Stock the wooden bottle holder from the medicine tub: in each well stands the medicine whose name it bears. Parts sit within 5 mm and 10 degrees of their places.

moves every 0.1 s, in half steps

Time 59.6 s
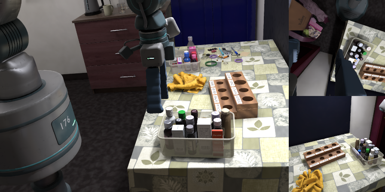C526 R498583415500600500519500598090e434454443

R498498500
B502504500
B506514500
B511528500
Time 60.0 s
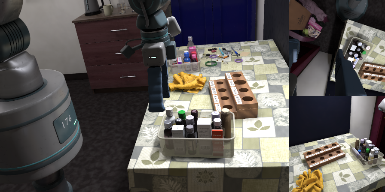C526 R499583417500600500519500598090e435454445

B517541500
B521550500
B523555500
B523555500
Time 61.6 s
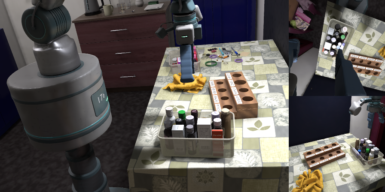C526 R520586455500600500517500599090e459454481

R446548540500488500460
R438556546500486500460
R438558549500486500460
R442558544500486500460
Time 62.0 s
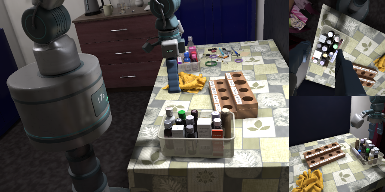C526 R508599465500600500507500600056e460454483

R451556536500488500467
R467542524
R482526513500498500500
hold
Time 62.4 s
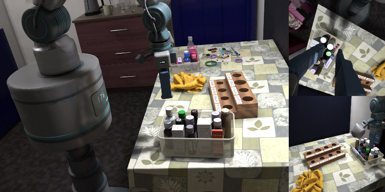C526 R502607469500600500502500600036e464456483

hold
hold
hold
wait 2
R498496502
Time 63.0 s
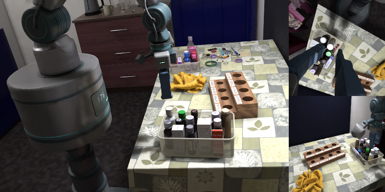C526 R502607469500600500502500600036e464456483

hold
hold
hold
R498510496
R500522492
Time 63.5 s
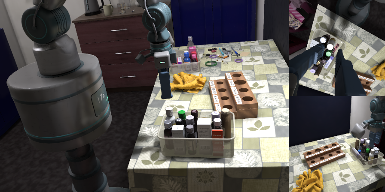C526 R502608469500600500502500600036e465457483

R502538490
R500546490
R498538492
R498524496
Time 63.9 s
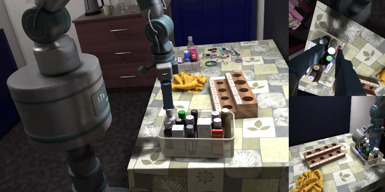C526 R502616466499600500502500600036e471463479

R498516500500498498500
R498516502
R498520498
R500524496
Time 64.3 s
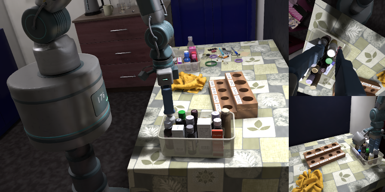C526 R502621466500600500501500600036e474466478

R498518496
R500506498
R498500500
hold
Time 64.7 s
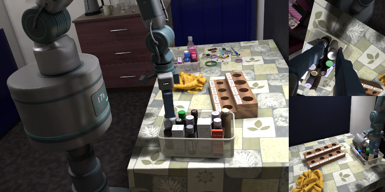C526 R502623465500600500501500600036e476468477

R498498500500500500485
hold
hold
hold
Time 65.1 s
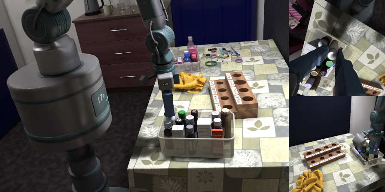C526 R502623465500600500501500600024e476468476

hold
R498498502500500500497
hold
hold
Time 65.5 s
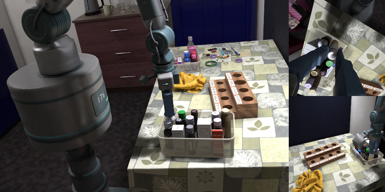C526 R502623465500600500501500600024e476468476

hold
hold
R496498502
hold
